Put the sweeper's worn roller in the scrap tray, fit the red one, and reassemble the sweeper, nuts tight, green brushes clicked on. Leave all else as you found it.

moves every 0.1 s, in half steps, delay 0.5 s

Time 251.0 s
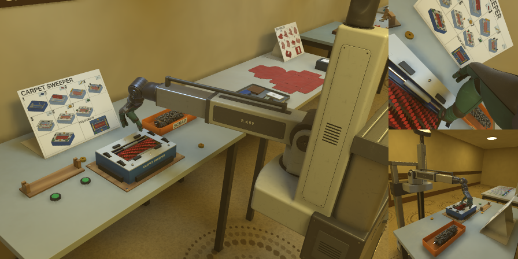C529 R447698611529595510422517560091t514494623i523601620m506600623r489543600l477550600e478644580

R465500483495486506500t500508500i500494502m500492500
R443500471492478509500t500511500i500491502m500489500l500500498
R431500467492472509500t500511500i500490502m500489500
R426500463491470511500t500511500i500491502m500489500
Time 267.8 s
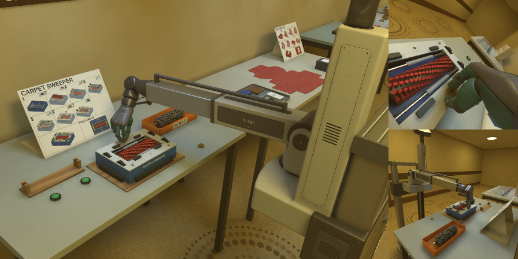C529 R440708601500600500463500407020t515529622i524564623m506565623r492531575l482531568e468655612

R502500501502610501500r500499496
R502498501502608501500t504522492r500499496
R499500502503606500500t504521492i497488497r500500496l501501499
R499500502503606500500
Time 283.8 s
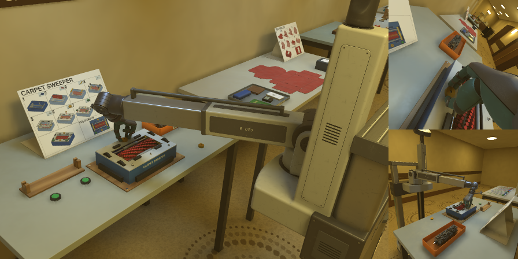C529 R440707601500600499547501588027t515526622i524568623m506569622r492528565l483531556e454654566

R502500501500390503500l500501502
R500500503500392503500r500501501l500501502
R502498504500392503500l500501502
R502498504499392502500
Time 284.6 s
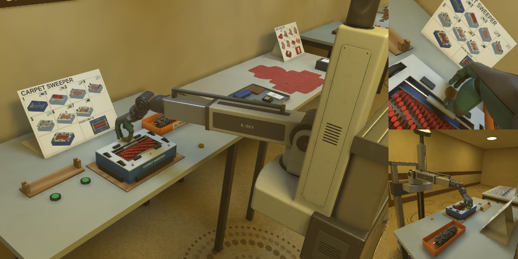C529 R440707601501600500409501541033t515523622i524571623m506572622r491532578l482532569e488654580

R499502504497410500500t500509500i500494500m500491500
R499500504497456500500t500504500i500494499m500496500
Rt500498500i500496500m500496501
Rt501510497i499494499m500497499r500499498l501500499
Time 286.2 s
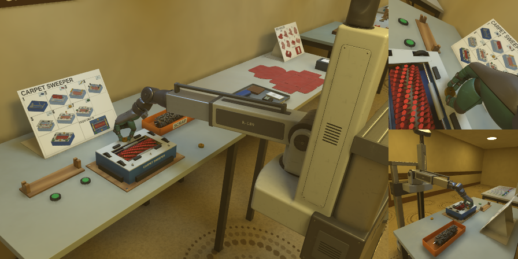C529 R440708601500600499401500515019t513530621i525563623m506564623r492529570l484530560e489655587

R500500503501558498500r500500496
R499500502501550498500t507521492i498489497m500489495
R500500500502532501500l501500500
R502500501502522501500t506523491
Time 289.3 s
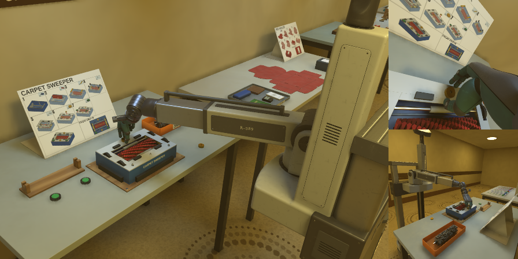C529 R440708601500600500453500588037t515521622i524573623m506573623r491529574l482531565e479655568

R500482503
hold
hold
hold
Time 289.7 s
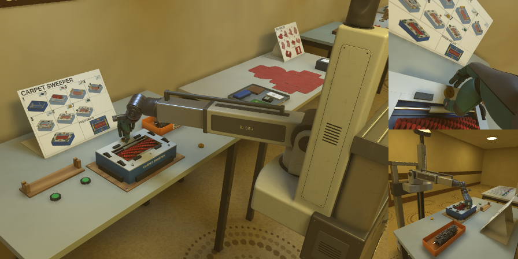C529 R440706601500600500453500588036t515521622i524573622m506573623r491531578l482532569e480652568

R515486507500494500500
R536474513500484500500i500501500m500501500
R574480525500466500500
R605494535498448499500
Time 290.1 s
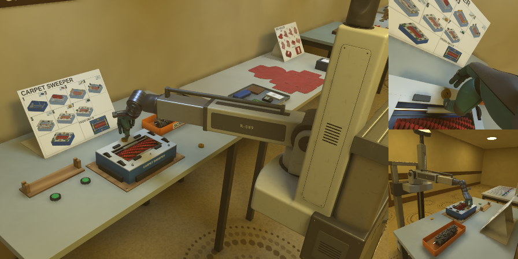C529 R440703601500600500453500588037t515521622i524573622m506573623r491531578l482532570e480651568

R621500541498442499500
R622500542500440500500
R622500542500440500500
R622500542498440499500
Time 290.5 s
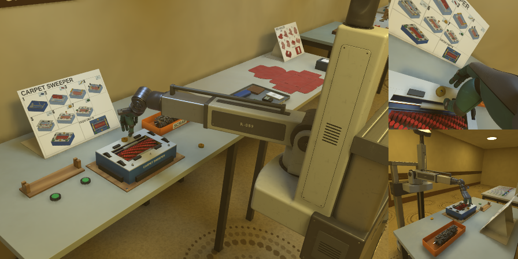C529 R448699604500600500441500581037t515521622i524574623m506574623r491531578l482532570e490648572

R621502541500440497500
R621502541500440497500
R621502541500440497500
R619502543498438499500
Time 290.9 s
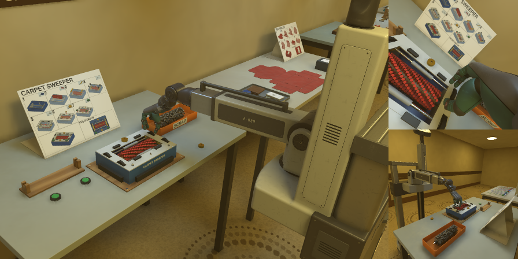C529 R474699612500600500412500548037t515521622i524574623m506574623r491531578l482532570e519647586

R605508538497434497500
R593518533498434496500
R574546527498456496500
R560572523
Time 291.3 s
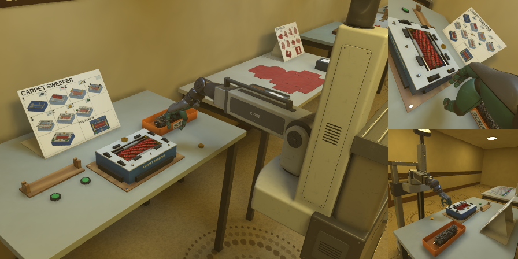C529 R501699621500600501400500506037t515521622i524574623m506574623r491531578l482532570e542647602

R536580513
R513570506
R502542501
R499514502
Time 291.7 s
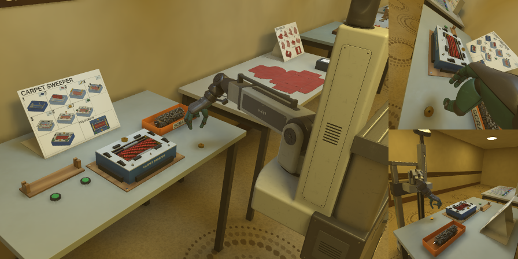C529 R521704628499600501406500465037t515521622i524574623m506574623r491531578l482532570e556651618

hold
hold
hold
hold
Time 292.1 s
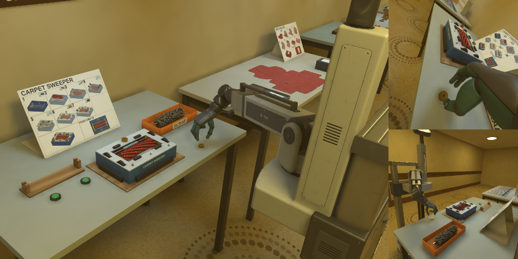C529 R526718629501600500407501464037t515522622i524574623m506574623r491531578l482532570e559662620

hold
R497500500
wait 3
R500526503500498500500
R499550504
R499544504
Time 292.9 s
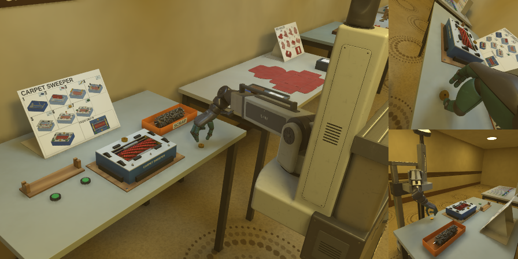C529 R526718629501600500407501464037t515522622i524574623m506574623r491531578l482532570e559662620

R499526502
R500510500503500500500
hold
R499502502500500500500
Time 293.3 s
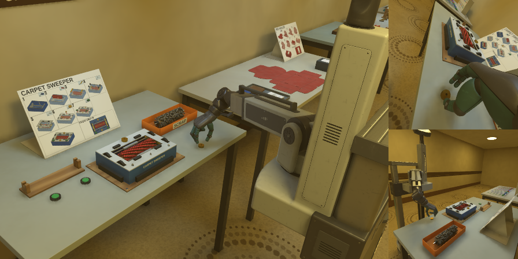C529 R526723630501600500407501463037t515522622i524574623m506574623r491531578l482532570e558667621

Rt500502500m500499500
Rt500505500i500497500m500496500
Rt500509500i500493500m500492500
Rt500510500i500491500m500490500
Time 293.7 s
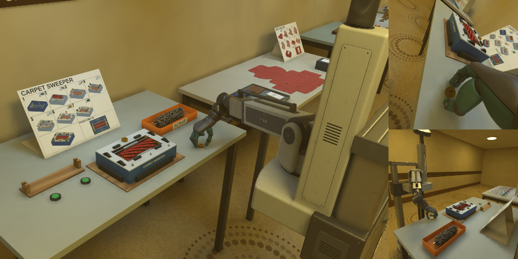C529 R526726630501600501407501463037t515522622i524574623m506574623r491531578l482532570e558669620

Rt500504500i500491500m500496500
Rt500499499i500497500m500501500
Rt500503499i500502500m500498499
Rt501508498i499501500m500496499r500499498l501500499
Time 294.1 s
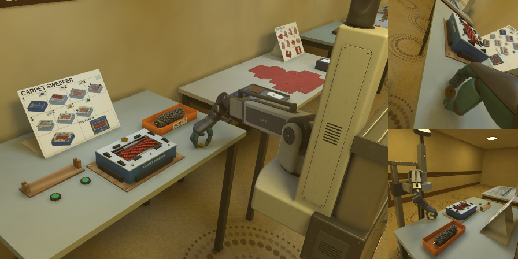C529 R526726630501600501407501463027t515527622i524569623m506568623r491531578l482532570e558670621

R500500500t501511497i499497499m500495499r500499496l502499496
R500492500
R499482502m500494498r500499496l502499496
R499466502t500508498r500499496l501499496
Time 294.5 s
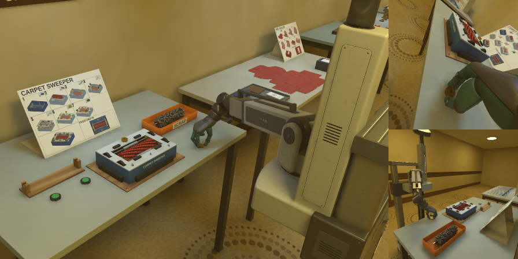C529 R526726630501600501407501463024t515527622i524566623m506567623r491531578l482532570e558670621

R499458502r500499496l501499496
R500472500r500499496l501499496
R499490502r500499496l501500497
Rr500499496l501500497
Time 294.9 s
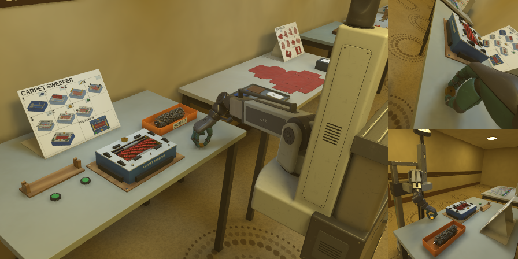C529 R526724630501600501407501463021t516530621i524566623m506567623r492530575l483531566e558668621

Rr500499496
R500496500
R500472500r500500496l500501499
R496444499
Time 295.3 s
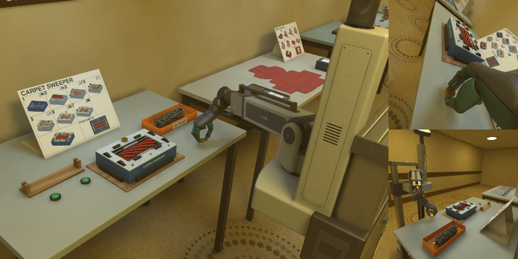C529 R526719630501600501407501463022t515529622i524566622m506566623r492529570l484530561e559663620

R483424486
R467420468500496500500
R445440447500478500500r500500497
R426466433500460503500
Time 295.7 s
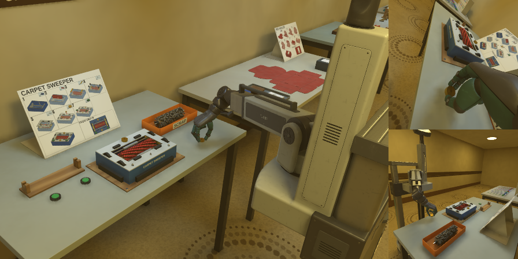C529 R526716630501600501407501463022t515529622i524566622m506566623r492528567l484530558e559661620

R414486422500454503500
R411498417500458503500
R408502414500460503500
R408502414500462503500
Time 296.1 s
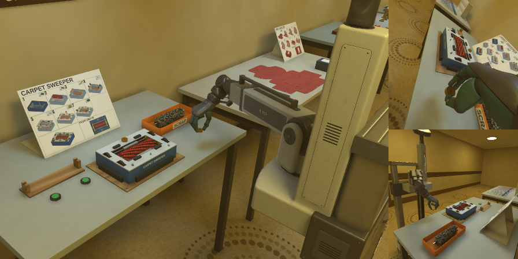C529 R519701623501600501410502457022t515529622i524566622m506566623r492528565l483531557e553648615

R409502413500460503500
R410502414499460502500
R409500416499462502500
R412504421499464502500
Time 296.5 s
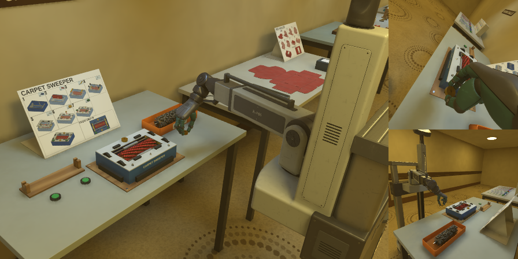C529 R498699603499600503431501428022t515529622i524566622m506566623r492528565l483531557e533647606

R435518441496472499500
R459530465494482495500
R481526486495492496500
R494514498
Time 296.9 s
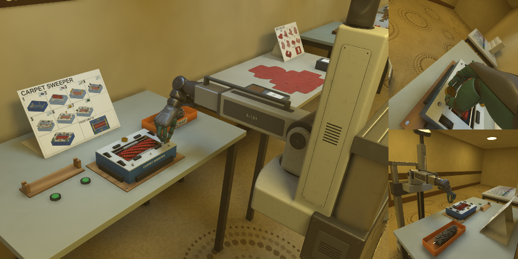C529 R479699585498600503454502411022t515529622i524566622m506566623r492528565l483531557e511647595

R500506500
hold
R500500503
hold
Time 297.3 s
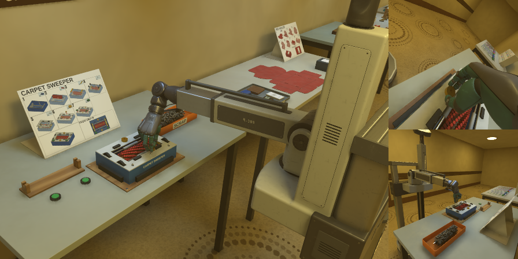C529 R471704578500600501464501407022t515529622i524566622m506566623r492528565l483531557e497651590

hold
hold
hold
R502500501
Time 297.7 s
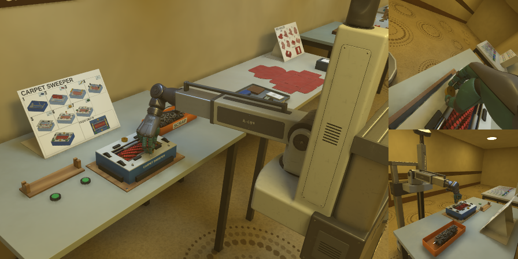C529 R471704577500600500464500407022t515529622i524566622m506566623r492528565l483531557e497652590

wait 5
R500502500
R500506500
R499510502
R499510502
R500508503
R500506503
R500504503
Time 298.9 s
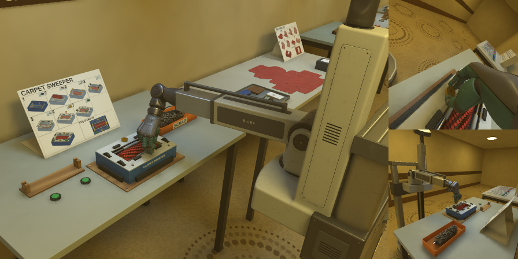C529 R471705577500600500464500407022t515529622i524566622m506566623r492528565l483531557e497652589

hold
hold
R500500500500546500500t501513496i499495499m499491497r499501499
R500502500500592500500t502519493i499491498m499488495
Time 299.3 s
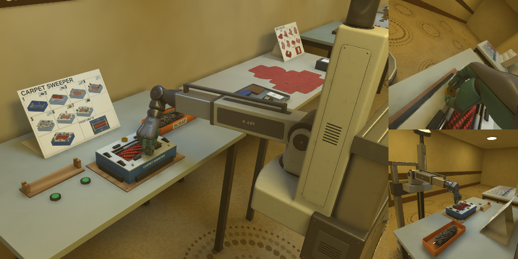C529 R471707577500600500464500407021t515529622i524566622m506566623r492528565l483531557e497654590

R502500501499612502500t502520493
R502500501499612502500m500490496r500500498
R502500501502614501500
R500500500502612501500t503519493
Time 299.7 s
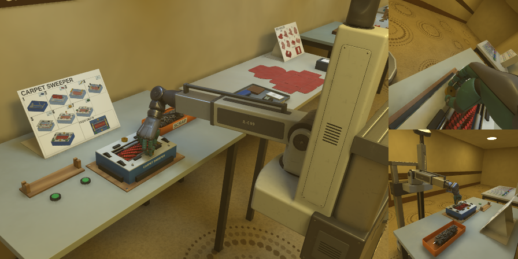C529 R471707577500600500453500412021t515530622i524566622m506565622r492528565l483531557e500654588

R499500502502608501500
R499500502502600501500
R499500502502598501500
R499500502502598501500
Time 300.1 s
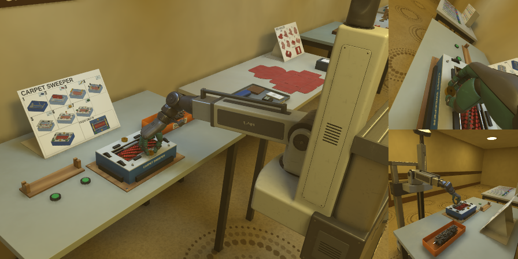C529 R471707577501600500403501474019t514530622i524565622m506564622r492529565l483531557e517654574

R499500502502602501500
R497500503503608500500
R497500503501612498500
R499500504501614498500
